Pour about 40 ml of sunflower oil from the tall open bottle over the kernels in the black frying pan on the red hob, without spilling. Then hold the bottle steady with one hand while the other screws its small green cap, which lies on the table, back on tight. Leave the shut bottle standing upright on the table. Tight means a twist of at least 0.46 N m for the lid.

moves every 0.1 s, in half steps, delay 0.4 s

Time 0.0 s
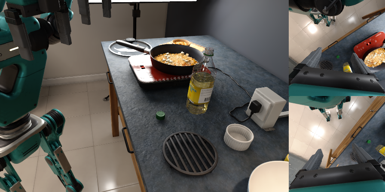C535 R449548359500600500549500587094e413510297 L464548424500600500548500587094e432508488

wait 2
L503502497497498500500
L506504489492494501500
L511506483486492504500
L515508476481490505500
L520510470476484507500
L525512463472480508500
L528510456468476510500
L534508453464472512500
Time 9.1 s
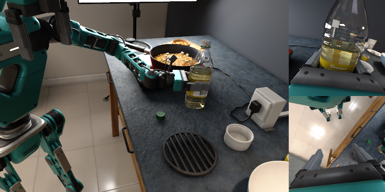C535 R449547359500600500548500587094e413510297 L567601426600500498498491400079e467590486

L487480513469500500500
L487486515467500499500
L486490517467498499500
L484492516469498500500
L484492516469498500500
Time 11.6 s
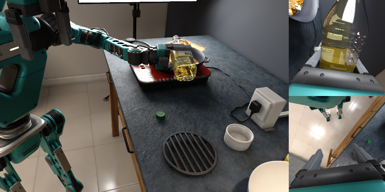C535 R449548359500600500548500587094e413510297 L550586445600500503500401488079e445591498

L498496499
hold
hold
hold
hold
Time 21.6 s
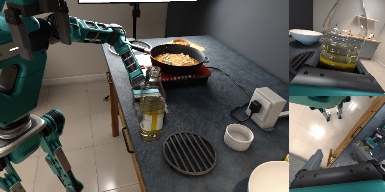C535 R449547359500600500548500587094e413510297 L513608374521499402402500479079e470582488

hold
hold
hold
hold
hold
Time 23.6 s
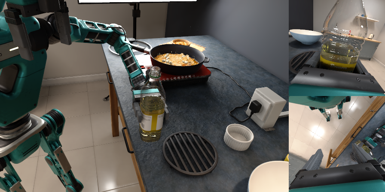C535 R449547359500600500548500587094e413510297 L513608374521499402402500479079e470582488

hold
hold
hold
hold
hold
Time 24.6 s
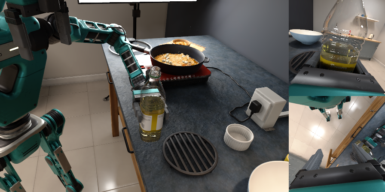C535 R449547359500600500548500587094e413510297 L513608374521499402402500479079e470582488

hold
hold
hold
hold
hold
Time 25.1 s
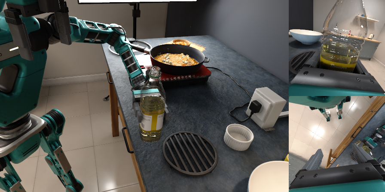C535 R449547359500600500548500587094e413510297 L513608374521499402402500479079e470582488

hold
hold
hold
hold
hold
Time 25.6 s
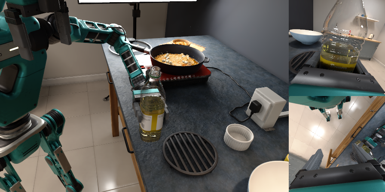C535 R449547359500600500548500587094e413510297 L513608374521499402402500479079e470582488

hold
hold
hold
hold
hold
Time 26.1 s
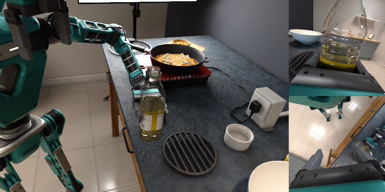C535 R449547359500600500548500587094e413510297 L513608374521499402402500479079e470582488

hold
hold
hold
hold
hold
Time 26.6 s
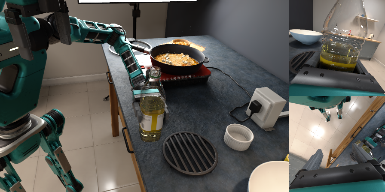C535 R449547359500600500548500587094e413510297 L513608374521499402402500479079e470582488

hold
hold
hold
hold
hold
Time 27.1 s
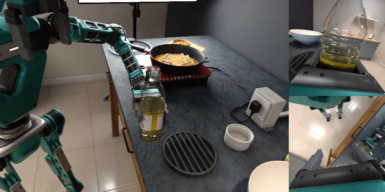C535 R449547359500600500548500587094e413510297 L513608374521499402402500479079e470582488

hold
hold
hold
hold
hold
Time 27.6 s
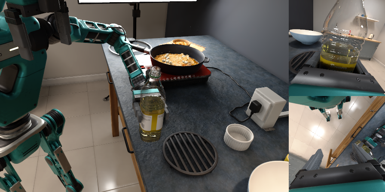C535 R449547359500600500548500587094e413510297 L513608374521499402402500479079e470582488

hold
hold
hold
hold
hold
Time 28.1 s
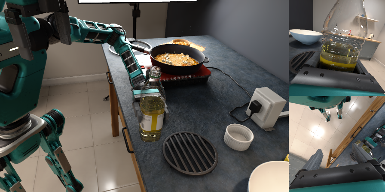C535 R449547359500600500548500587094e413510297 L513608374521499402402500479079e470582488

L500498500500500500500
hold
hold
hold
L500498500
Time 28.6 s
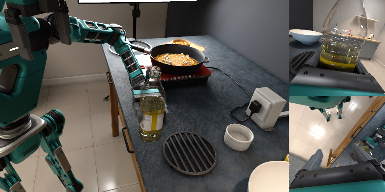C535 R449547359500600500548500587094e413510297 L513608374521499402402500479079e470581488

hold
hold
hold
hold
hold
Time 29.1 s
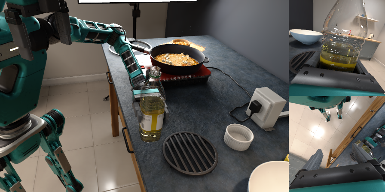C535 R449547359500600500548500587094e413510297 L513608374521499402402500479079e470581488

hold
hold
hold
L500500500500500500515
hold
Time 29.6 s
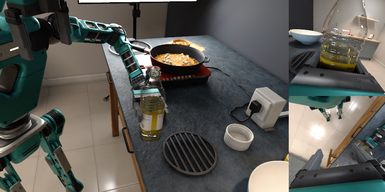C535 R449547359500600500548500587094e413510297 L513608374521499402402500479079e470581488

hold
hold
hold
hold
R500502500502500501500 L499502504
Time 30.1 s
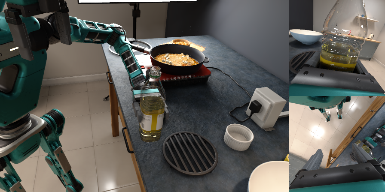C535 R449547359500600500548500587094e413510297 L513608374521499402402500479084e470581488

R502504501504500501500 L497502513503500500500
R503506505510498500500 L493500528
R506512508517498501500 L489498545
R510518510524498502500 L492498563503500500500
R510520513529498503500 L499500577506500502500
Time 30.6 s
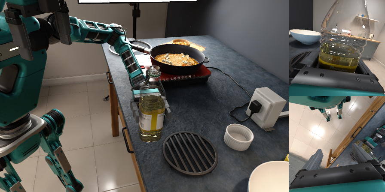C535 R449548359500600501549500587094e413510296 L513608375521499402402500479094e469580489

R511522515533498504500 L511506581512496505500
R513524516535498505500 L523514579518494507500
R513524516536498504500 L532520565522490511500
R513522516536500504500 L536522550523484516500
R514522514536502504500 L535520536523478522500
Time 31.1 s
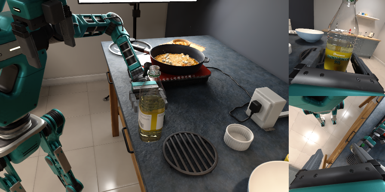C535 R451552362498598521547483587094e415519289 L512608391522504402402500478094e464564496

R513522513535502505500e497554469 L527516524520472527500
R513520513535504505500e494552472 L517510514517468530500
R514520514536506504500 L512506510514466530500
R514520514533506504500 L511506509511466530495
R512518510529506503500 L508508509511468527500
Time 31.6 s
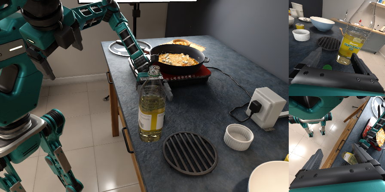C535 R455558366494585552548456576094e416534280 L521613406533527410407491463094e461553498

R512516510529506503500 L504506508511472527500
R514518511530508504500 L502506507513470529495
R515520510532510505500 L507508511514466530500
R515518510532512505500 L508506512513464531495
R517518511532514505500 L505506509513464531500
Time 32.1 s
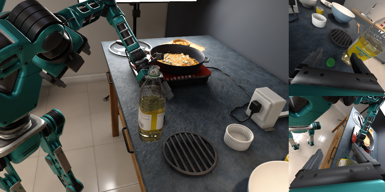C535 R458564369495565576553438557094e415550274 L523615409548549427428474435089e458552500

R517520511532514505500 L504506511513466531495
R516520508532516505500 L504506511513466531500
R518520507531516507500 L503508513513464531495
R516520508531516507500 L503506513513464531500
R519520508528518507500 L501506511515466533496
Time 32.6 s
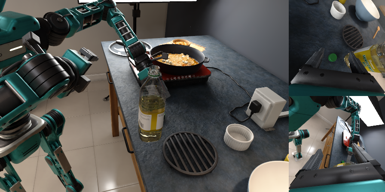C535 R463569372501539592561427530094e411567271 L525617411550571450462467414075e461557498

R519520508528520507500 L500506510515466533500
R519520505526520509500e478552508 L500506510513464531500
R519520505526522509500e477550509 L498504512513464531500
R519520505526522509500 L497504510513466531500
R519522505525522510500 L498504509513466531500
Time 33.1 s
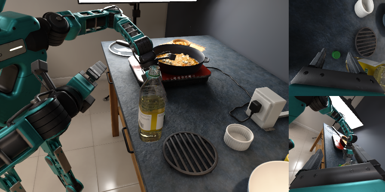C535 R468574375515512598568427499094e406584272 L525619414537589475502472404065e471566492

R519522505524524512500 L499504502513464529500
R520522504524524512500 L497504495509462523500e531514459
R520524504523524513500 L496506486505460519500
R519524502521526512500 L497508479501460514500
R519524502520526514500 L498508475501464508500
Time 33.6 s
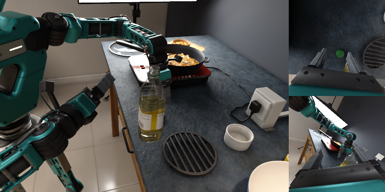C535 R473580376535490593571438467094e399598276 L525620416514599495540490409065e480573481

R519524502519526515500 L498506475500470503500
R519526502519526515500 L498504480499480502500
R520528501516528516500 L499504489499488502500
R520528501514528517500
R519528502514528517500
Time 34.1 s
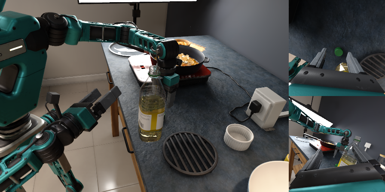C535 R478586377558478578566456439094e393612285 L524621411500600501570500428065e485576473

R517528501514528517500
R517526501513528519500
R517524498512528520500
R514524499511526522500
R511522499508526522500
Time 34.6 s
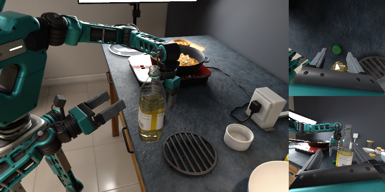C535 R484594377580479557552476418094e390621295 L524622409499600500575500434065e486577472

R510520498506524521500e504518542
R507516498506520518500e503518541
R507512498506518515500e503512534
R504508498505512509500e504506524
R503506500502508507500
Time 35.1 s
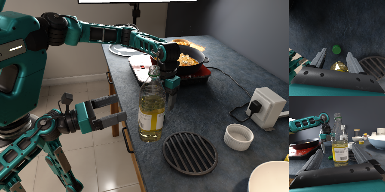C535 R488600377594491533532494406094e391626306 L524622409499600500575500434065e486577472

R500504500500504503500
R500500500
hold
hold
hold
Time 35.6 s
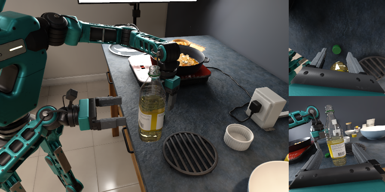C535 R489603377598500521521500402094e392628311 L524622409499600500575500434065e486577472

hold
hold
hold
hold
hold
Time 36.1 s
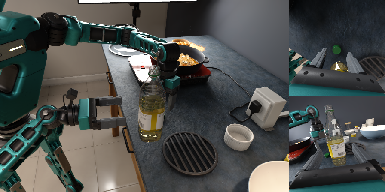C535 R489603377598500521521500402094e392628311 L524622409499600500575500434065e486577472

hold
hold
hold
hold
hold
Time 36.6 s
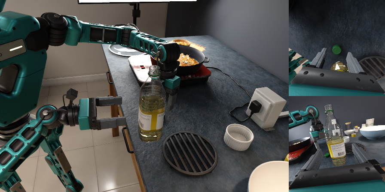C535 R489603377598500521521500402094e392628311 L524622409499600500575500434065e486577472

hold
hold
hold
hold
hold
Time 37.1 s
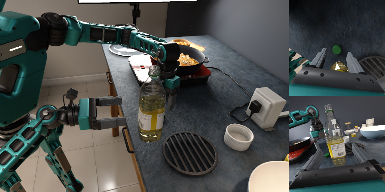C535 R489603377598500521521500402094e392628311 L524622409499600500575500434065e486577472

hold
hold
hold
hold
hold
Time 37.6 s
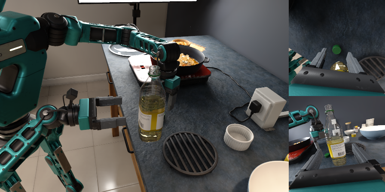C535 R489603377598500521521500402094e392628311 L524622409499600500575500434065e486577472

hold
hold
hold
hold
hold
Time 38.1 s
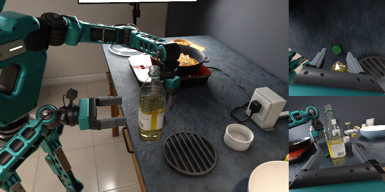C535 R489603377598500521521500402094e392628311 L524622409499600500575500434065e486577472

hold
hold
hold
hold
hold
